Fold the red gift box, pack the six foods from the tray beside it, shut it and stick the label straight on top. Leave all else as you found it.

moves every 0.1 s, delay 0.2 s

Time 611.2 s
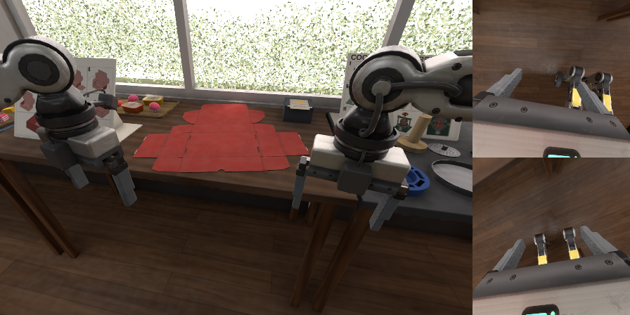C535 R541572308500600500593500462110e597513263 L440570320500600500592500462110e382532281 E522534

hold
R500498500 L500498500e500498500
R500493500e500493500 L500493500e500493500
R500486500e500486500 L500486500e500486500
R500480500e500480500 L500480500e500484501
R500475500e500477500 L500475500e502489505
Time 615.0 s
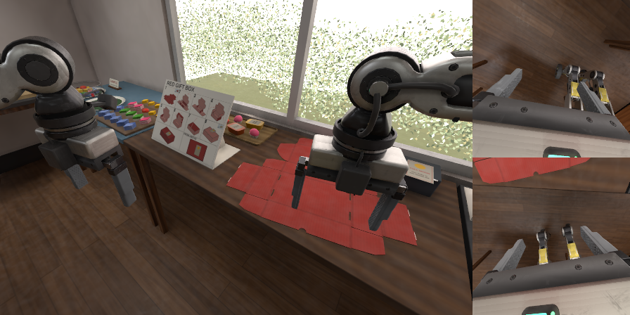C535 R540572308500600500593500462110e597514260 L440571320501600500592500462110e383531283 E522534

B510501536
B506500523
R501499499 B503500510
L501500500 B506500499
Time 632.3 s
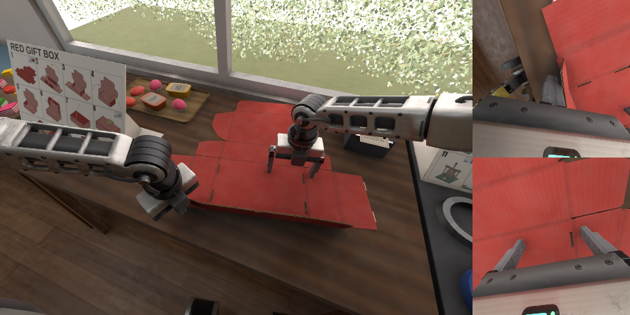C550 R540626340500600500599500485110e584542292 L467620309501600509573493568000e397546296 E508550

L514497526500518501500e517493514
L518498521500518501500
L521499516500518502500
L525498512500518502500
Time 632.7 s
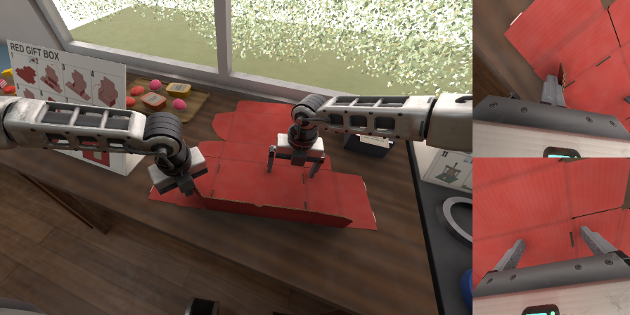C550 R540626340500600500599500485110e584542292 L471618320501600509589495546000e403543301 E508550

L527498507500518502500
L526499500500518501500
L526499494500518501500
L524500489500518502500
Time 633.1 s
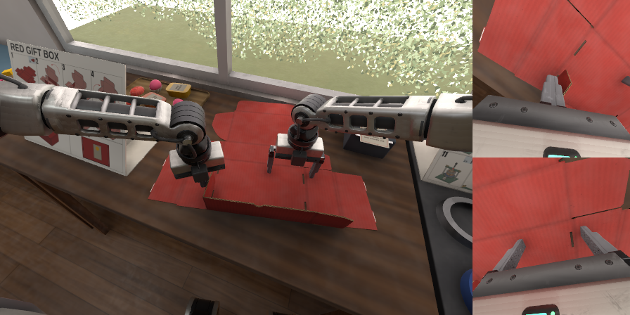C550 R540626340500600500599500485110e584542292 L481617325501600509598497520000e413543307 E508550

L522502485500518502500
L519504479500514501500
L517505477500508500500
L512504486500504500500
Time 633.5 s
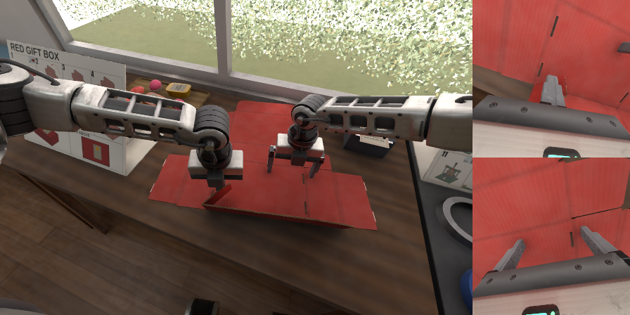C550 R540626340500600500599500485110e584542292 L491616320501600509600500493000e421543311 E508550

L507502502
L504496524
L502491543
L495492550
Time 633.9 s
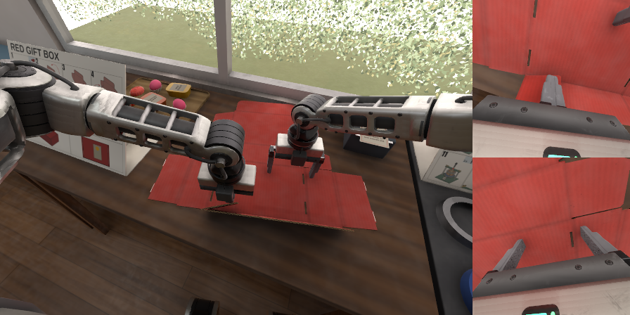C550 R540626340500600500599500485110e584542292 L496617314501600510599500485000e426544312 E508550

L485496548
L474500544
L467503541
L463506540
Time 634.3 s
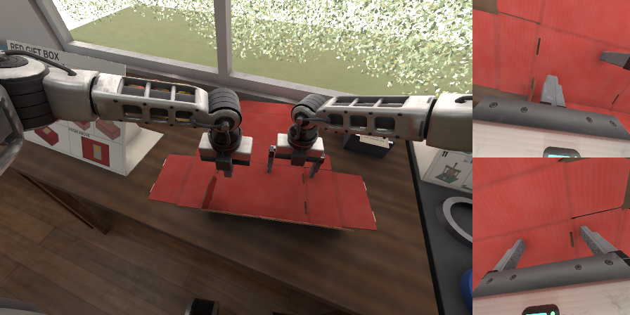C550 R540626340500600500599500485110e584542292 L494614333501600509599500485000e425542312 E508550

L463506539
L467506535
L473505530
L480504522
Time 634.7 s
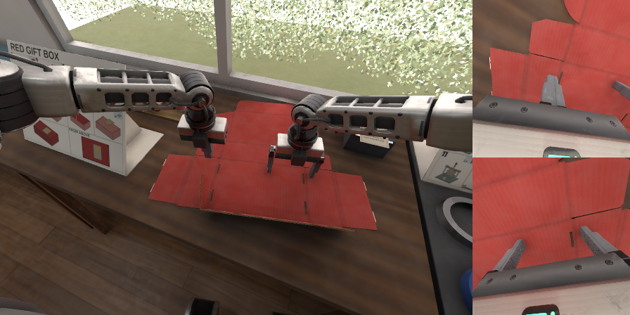C550 R540626340500600500599500485110e584542292 L479615350501600509599500485000e419541310 E508550

L488503515
L494503508
hold
hold
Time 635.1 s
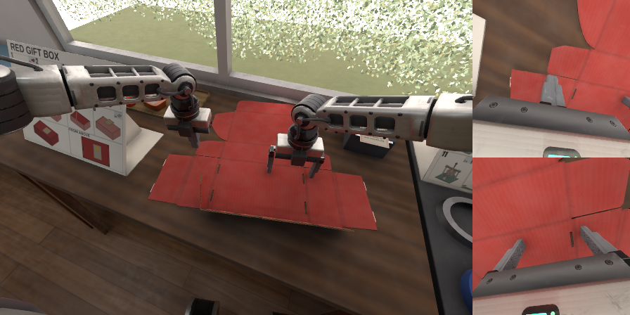C550 R540626340500600500599500485110e584542292 L470616359502600509599500485000e417542309 E508550

hold
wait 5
L501503502
hold
L500503501
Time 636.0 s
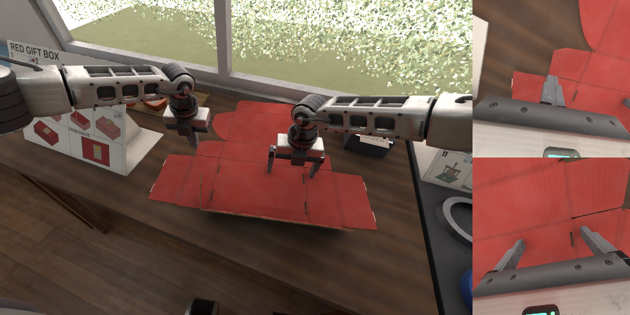C550 R540626340500600500599500485110e584542292 L469616359501600509599500485000e417542309 E508550

hold
hold
L491517510
L484530516
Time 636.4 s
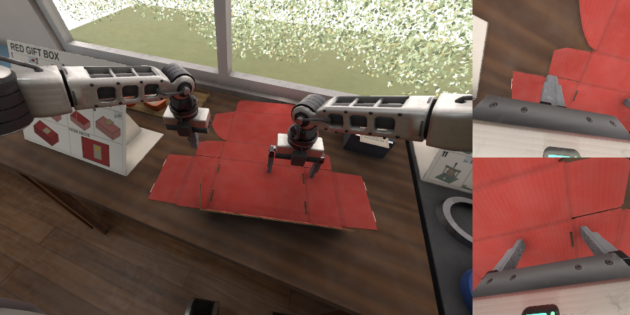C550 R540626340500600500599500485110e584542292 L469616359501600509599500485000e417542309 E508550

L488529512
L498517505
L504509501
L507504501
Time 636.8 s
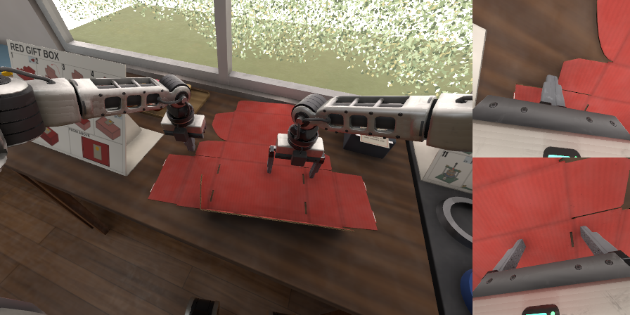C550 R540626340500600500599500485110e584542292 L465626363502600509599500485000e418547309 E508550

L506502501
L504502501
L504498501
L504494501
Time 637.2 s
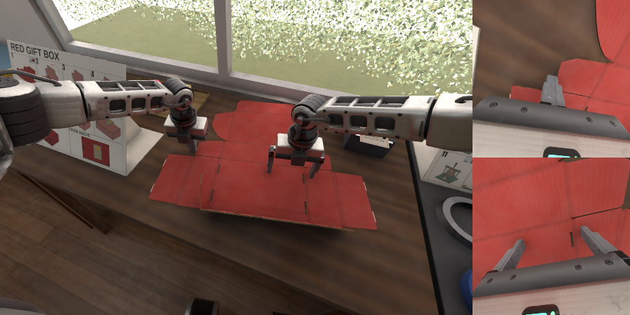C550 R540626340500600500599500485110e584542292 L466627363501600509599500485000e420547309 E508550

L506488501
L508483500
L512479500
L516478499
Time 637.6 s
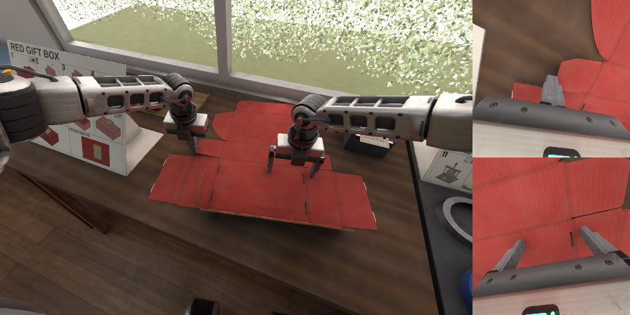C550 R540626340500600500599500485110e585542292 L467623363500600509599501485000e420546309 E508550

L523479498499500498500
L530482497499500497500
L537491496499500495500e515494506
L542502496498500493500
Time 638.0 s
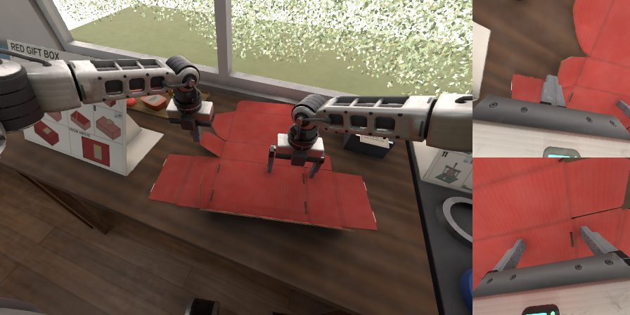C550 R540626340500600500599500485110e585542292 L473612363501600509599501486000e420542311 E508550

L538507497498500493500
L536510496499500493500
L533516497499500493500
L528522498499500493500
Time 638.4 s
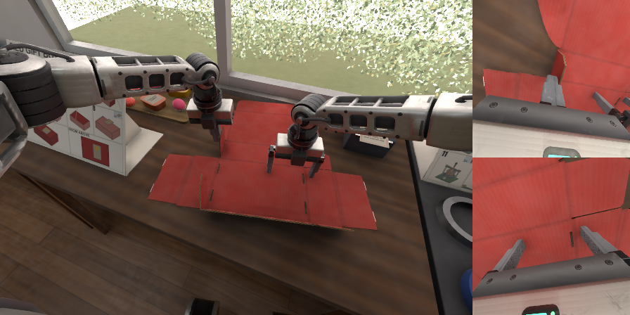C550 R540626340500600500599500485110e584542292 L489612360510599507599491485000e428541313 E508550

L519525499499500494500
L512525500499500495500
L507520500499500496500
L505513501
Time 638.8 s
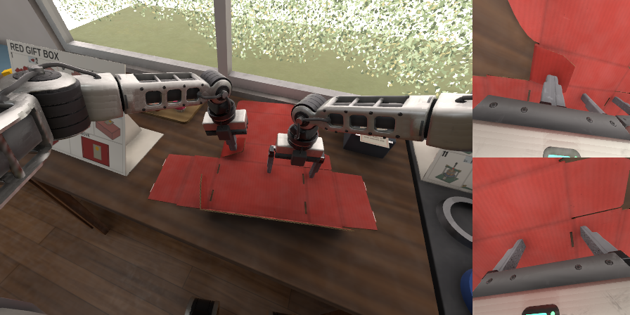C550 R540626340500600500599500485110e584542292 L499620358519598506597482486000e434547313 E508550

L503507501500500499500
hold
hold
hold
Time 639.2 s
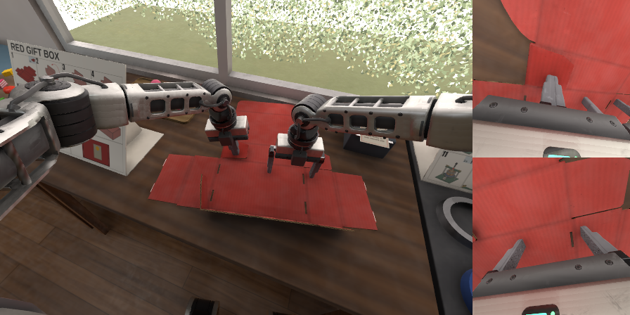C550 R540626340500600500599500485110e584542292 L501624358522597506597479486000e435550312 E508550

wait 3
L498489493498501504500
L492476484497501508500
L480477480498501510500
L469487479497500511500
L461495480496499510500
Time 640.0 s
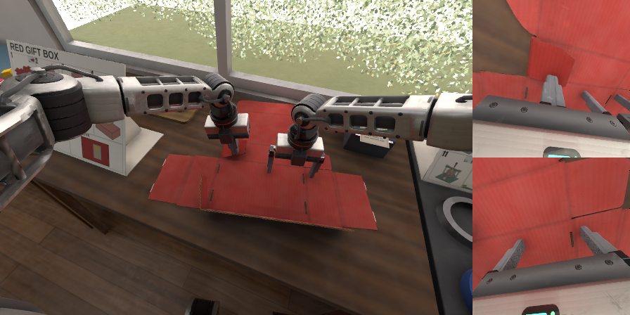C550 R540626340500600500599500485110e584542292 L499619354516599504598485485000e433547313 E508550

L457499482497498509500
L453503485498493506500
L452505490498489502500
L451506493499486500500
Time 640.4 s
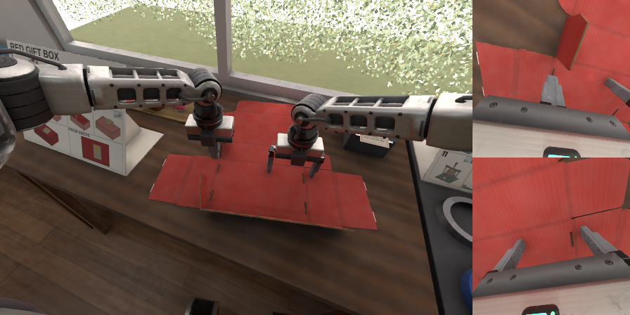C550 R540626340500600500599500485110e584542292 L483615345502600501599498487000e422541311 E508550

L451507494499486500500
L452507494499486500500
L453507495499487500500
L458506496499488501500
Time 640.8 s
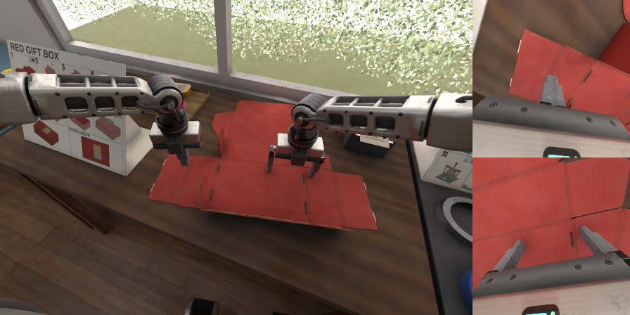C550 R540626340500600500599500485110e584542292 L462616341500600501600500506000e405540303 E508550

L464505497499490501500
L474504498500492500500
L484504499500495500500e491497491
L493503500e497497497
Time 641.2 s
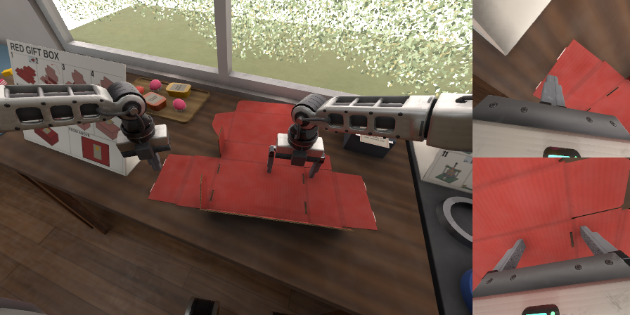C550 R540626340500600500599500485110e584542292 L444618339500600500597500523000e393540294 E508550

Le500499500
hold
hold
hold
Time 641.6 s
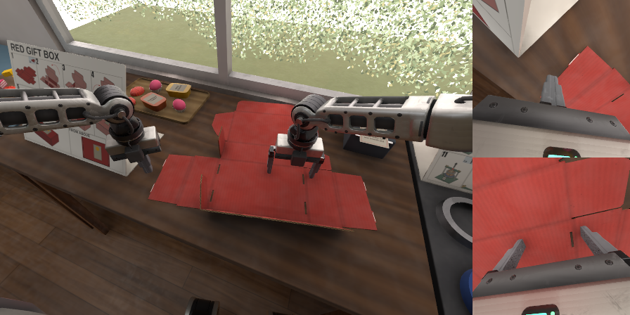C550 R540627340500600500599500485110e584542292 L439619338500600501596500528000e391539291 E508550

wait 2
L500512502
L500522502
L500522501
L501515501
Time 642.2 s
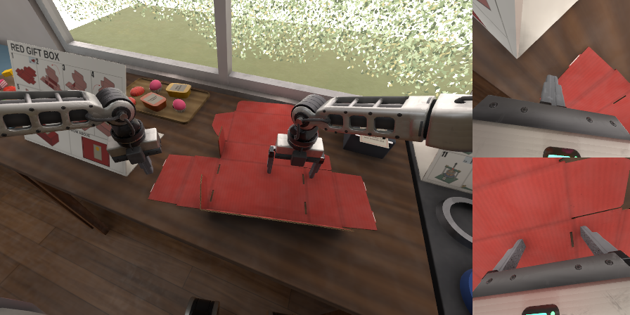C550 R540627340500600500599500485110e584542292 L439622338500600500596500528000e391540291 E508550

L504508501
L507503501
L507502501
L505502501
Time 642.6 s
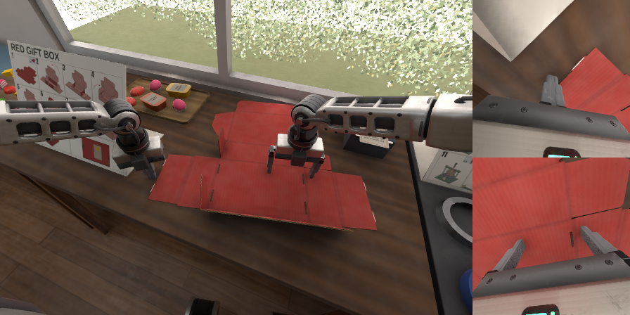C550 R540627340500600500599500485110e584542292 L440627338500600501596500528000e393543292 E508550

L503498501
L504494501
L505489501499500497500
L506487501499500493500
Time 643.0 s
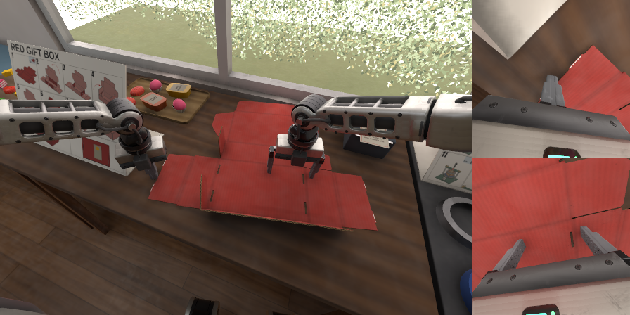C550 R540626340500600500599500485110e584542292 L441626338499600501596501528000e393543293 E508550

L509485500498500488500
L512483500497500484500
L517482499497500482500
L521484499497501482500
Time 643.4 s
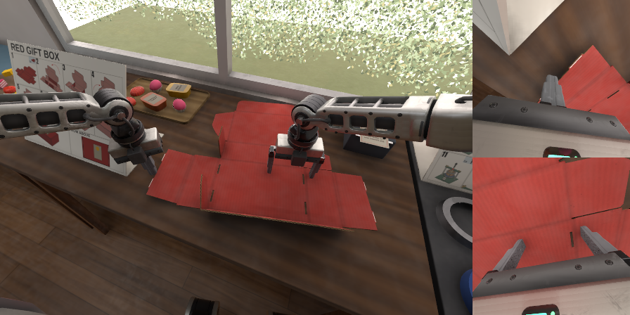C550 R540627340500600500599500485110e585542292 L443620337511599499595490528000e391541291 E508550

L522489499499503485500
L522496499500505489500
L520499500501507491500
L519501500501508492500
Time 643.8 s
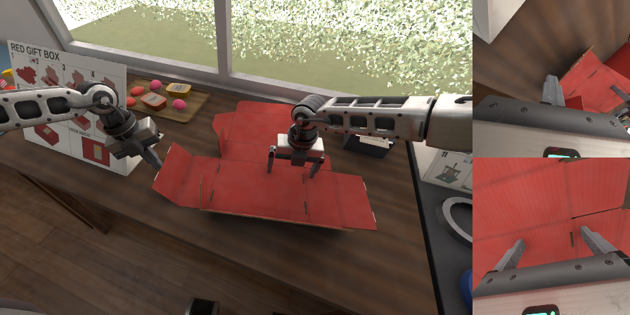C550 R540627340500600500599500485110e584542292 L450613337532595496592470526000e387540287 E508550

L520509501503510496500e507503508
L520517501505511500500
L515518502505510504500
L508515502504508506500
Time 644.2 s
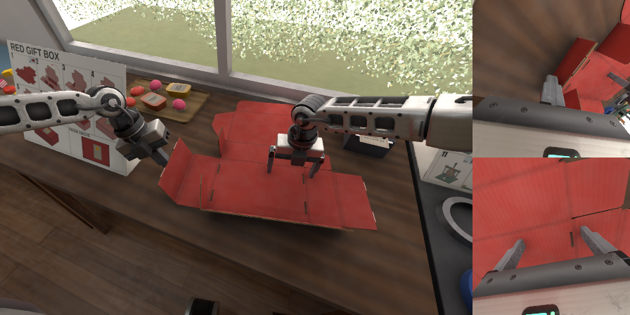C550 R540626340500600500599500485110e584542292 L457615336539592494592462513000e389542289 E508550

L503514502503507507500
L503514502503507508500
L502513502503507509500
L502512502502507509500
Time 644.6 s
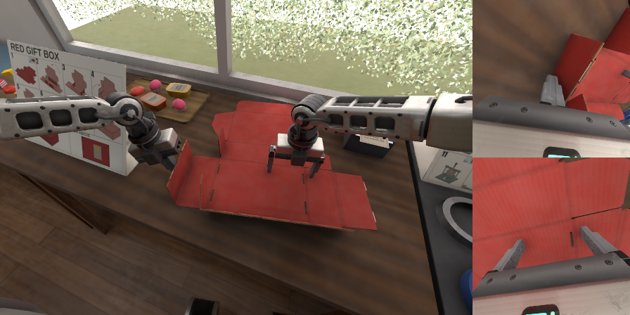C550 R540626340500600500599500485110e584542292 L460621336530595496595470499000e393543293 E508550

L502512502502507509500
L502511503503507510500
L501510502502504513500
L501509502502501515500
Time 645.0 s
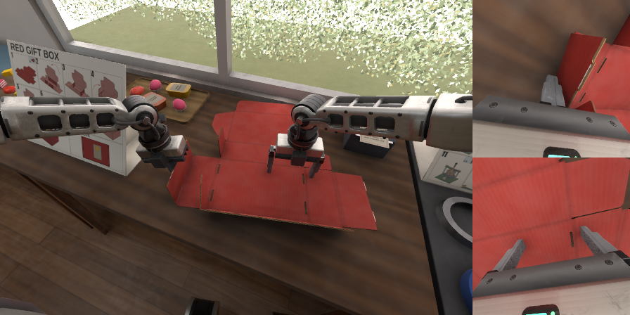C550 R540626340500600500599500485110e584542292 L460625337517599498598483488000e398544297 E508550

L504507501502500511500
L507503500501500504500
L506498500499500497500
L506493500498500492500
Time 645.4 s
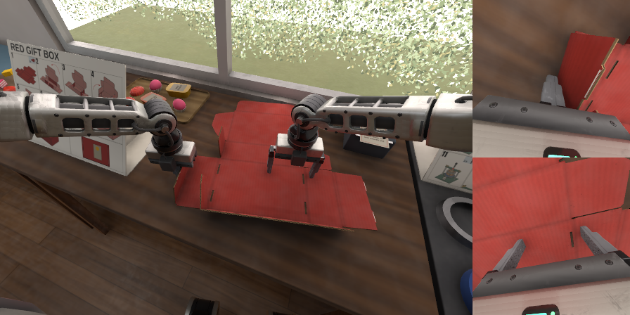C550 R540626340500600500599500485110e584542292 L461627337500600501599500485000e404544302 E508550

L507489500497500486500
L509486500497500482500
L512484499497500481500
L514484499497500481500
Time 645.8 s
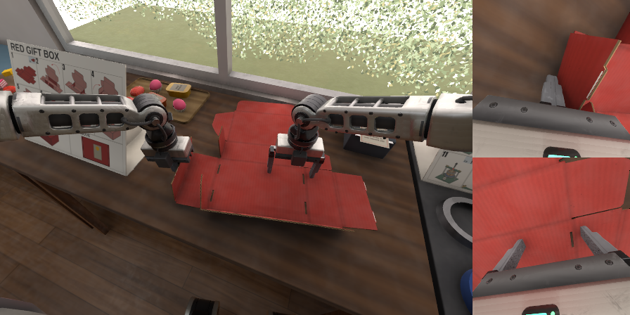C550 R540626340500600500599500485110e585542292 L462623337514599498598486485000e401544299 E508550

L517485498497500481500
L519487498497500481500
L524491498497500482500
L523495499498500485500
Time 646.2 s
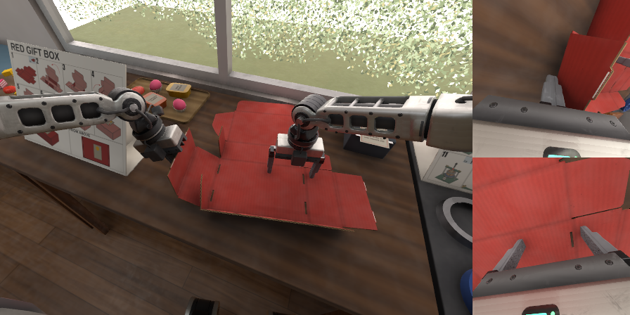C550 R540626340500600500599500485110e585542292 L466615336540592494591460486000e394544293 E508550

L515498500499500491500
hold
hold
hold
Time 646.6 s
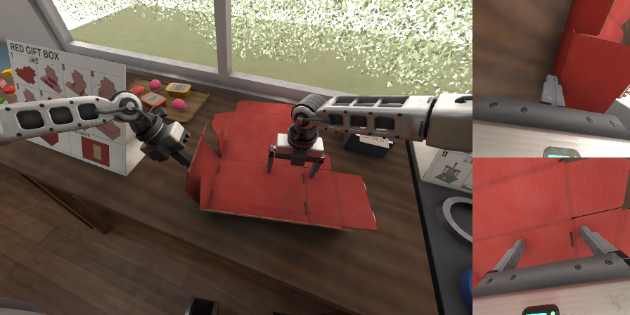C550 R540626340500600500599500485110e584542292 L473613335555583492582444487000e393547292 E508550

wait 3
L499484502500500505500e499485503
L498467502501500511500
L502460502502500514500
L509465500501500514500
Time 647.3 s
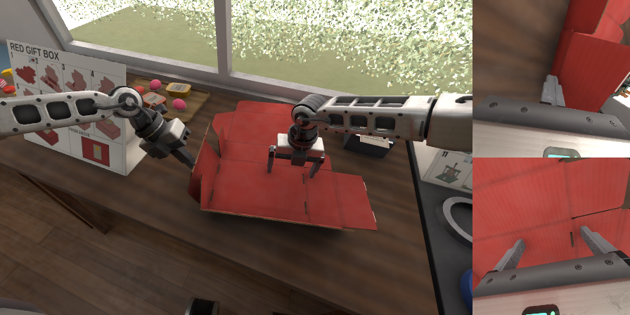C550 R540626340500600500599500485110e585542292 L473608335551586493585448487000e393545292 E508550

L518472500501500514500
R501516499500500500493 L526480501502500515512
R502509497 L532493502502500514500
R505501495500500500484 L537503503501500513522
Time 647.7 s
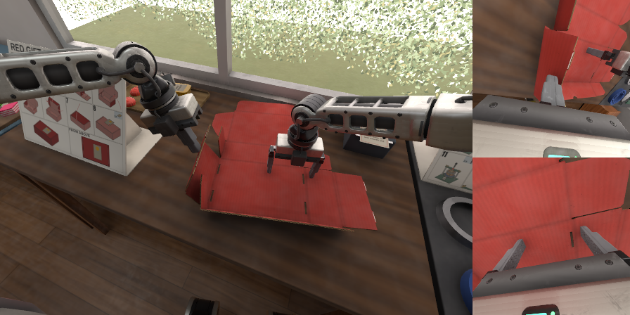C550 R540626340500600500599500485110e584542292 L478594334532595496594468485000e398535298 E508550

R508491492 L538509502501500513500
R511481490500500501481 L536510502502500513514
R514479485 L531514502502500512500
R520484478501500500476 L525519502502500510527
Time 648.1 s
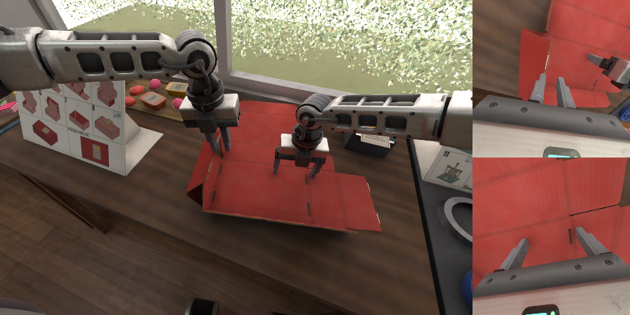C550 R542623337500600500599500485079e587540290 L493594334512599498598488485035e417531309 E508550

R527489471 L518524501
R531491466501500500477 L513529500500500501527
R533492463501500499500e537487469 L508532501500500500500
R534491463502500499479e534487465 L505534501501500500506e510514500
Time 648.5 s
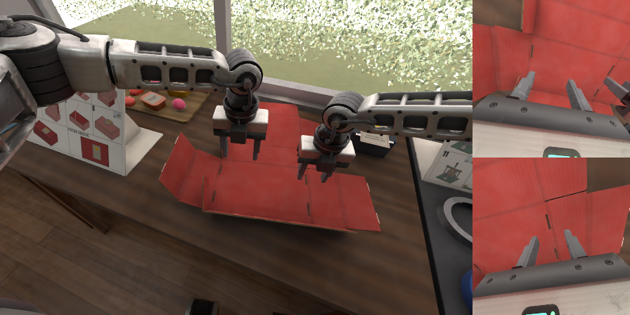C550 R552617326500600502599500485036e600534283 L503603335500600500599500485078e435533314 E508550

R532493462 L501534501
R527495461501500500495 L500532500
R519499458501500500500 L500528500
R510504456502500499500 L500524499
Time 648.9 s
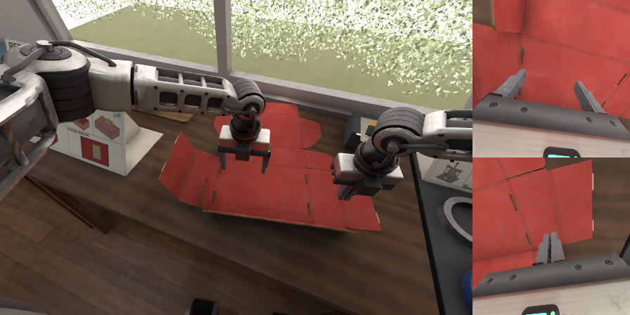C550 R566613310501600505599500485000e615529268 L505617335500600500599500485096e439540314 E508550

R500508456502500499500 L500518500
R491511458 L499514500500500500503
R478513469501500500500 L500513500
R470514485e486509527 L499518500
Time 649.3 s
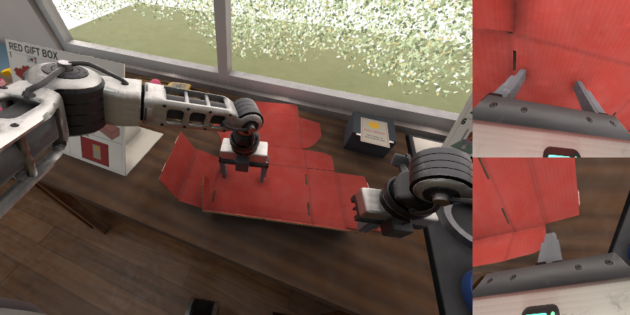C550 R568615291501600508599500485000e624531253 L505626335500600500599500485096e441546313 E508550

R469513509 L499519499
R476511531
R487504548
R501502502499500500514 L500503503499500500500
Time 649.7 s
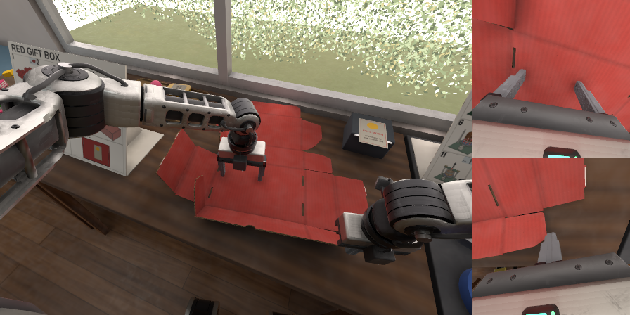C549 R561620285505600506599496484000e621535260 L504627338500600502599501484096e441546315 E508550

R505503477497501499505
L495503506501499500500
R500500503 L496503506
hold
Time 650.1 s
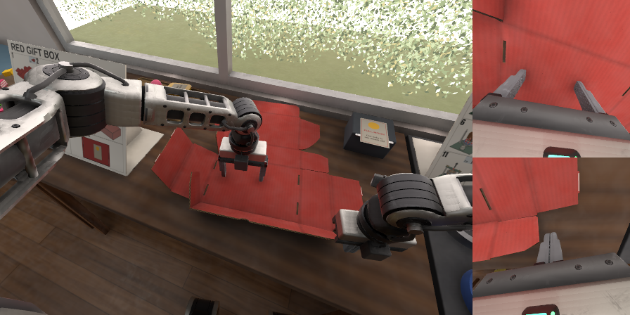C550 R561620285505600504598495483000e619535262 L505626337500600501599500484097e441546314 E508550

hold
R500500496501499501500 L498499500500501500500
R501500488503498502500 L495494500499503500500
R501500482503498502500 L493493501499504500500
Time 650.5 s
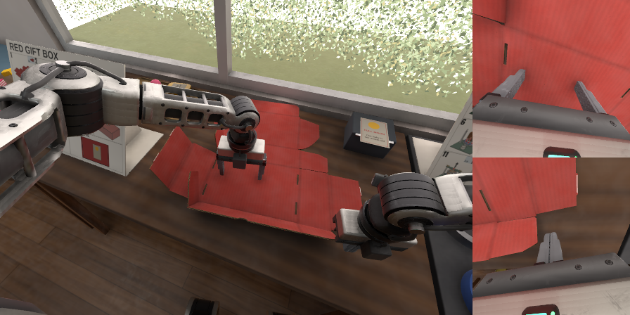C550 R561620285505600504599496484000e620535261 L504626338500600501599500484098e441546313 E508550

R501500481503498502500 L491497502500505500500
R500500488502498502500 L492504502500504500500
R500500495 L496508501
L501508497500499500500
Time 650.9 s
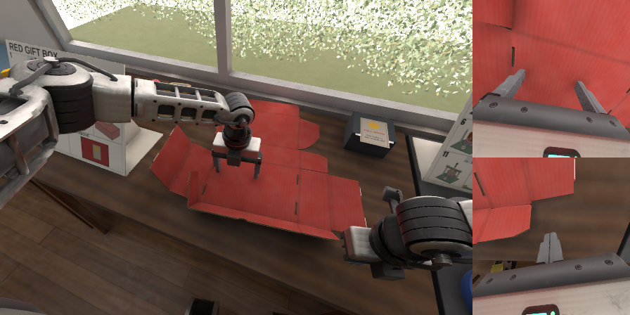C550 R561620278501600509599500487000e623536254 L500625338500600501597500478099e438544313 E508550

L505504493500497500500
R501501500 L509503489500497500500
L510503488500497500500
L508503489500497500500
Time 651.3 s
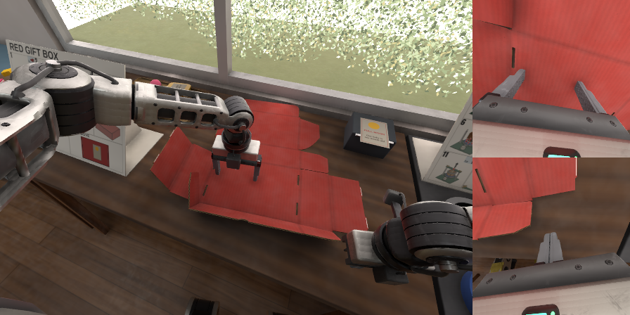C550 R561620277501600509599500487000e624536252 L501626337500600501598500480098e438545313 E508550

L508503489499496500500
L508503489499496500500
L508503488500497500500
L505507491500498500500
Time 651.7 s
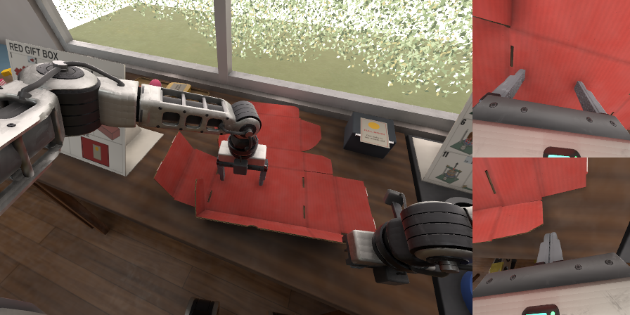C550 R561620277501600509599500487000e624536252 L505626333500600501599500485099e440546313 E508550

L502512495
L501514497
hold
hold
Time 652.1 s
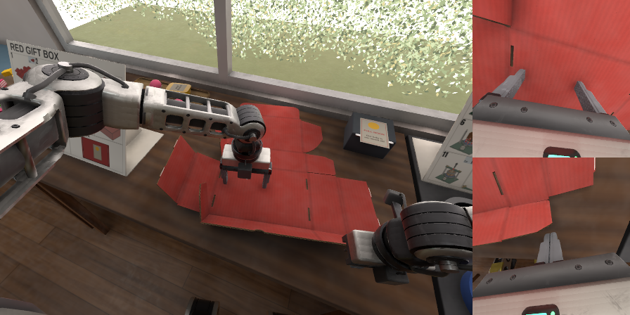C550 R561620277501600509599500487000e624536253 L506626331500600502599500487098e441546314 E508550

hold
hold
hold
L501514497
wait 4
R501501501
hold
hold
R495506516500502500500
R490509530500503500500e486500529
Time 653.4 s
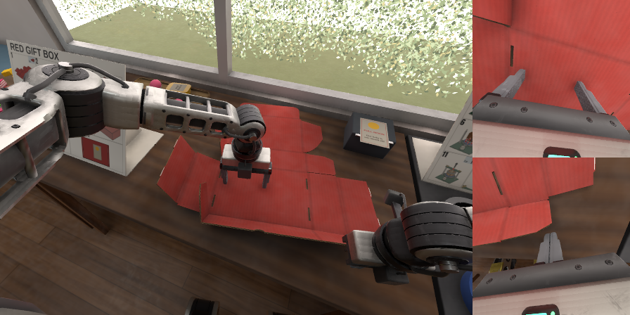C550 R561620277501600509599500487000e624536253 L506626331500600501599500487098e441546314 E508550

R494503535
R502494535
R502490535
R497488536
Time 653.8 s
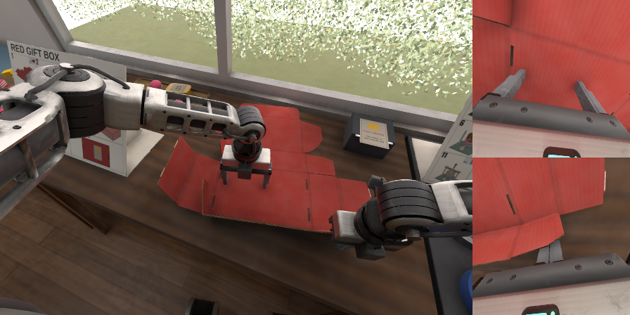C550 R559622289501600509599500485000e620536261 L506627331500600501599500487098e442546313 E508550

R488489534
R479491530 L500514497
R471493522
R467495513 L501514497
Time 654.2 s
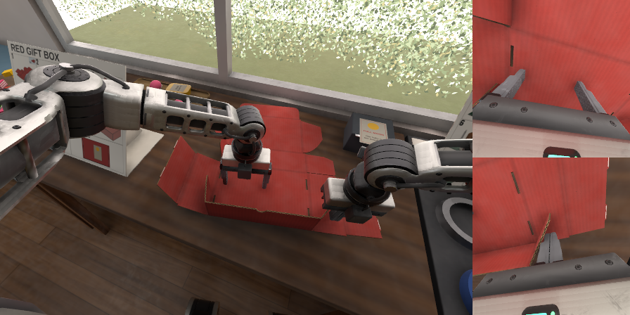C550 R556617303501600509599500485000e616533267 L506627331500600501599500487098e441546314 E508550

R465499502e476500524 L500514497
R465502493
R468507485
R474510481 L501514497
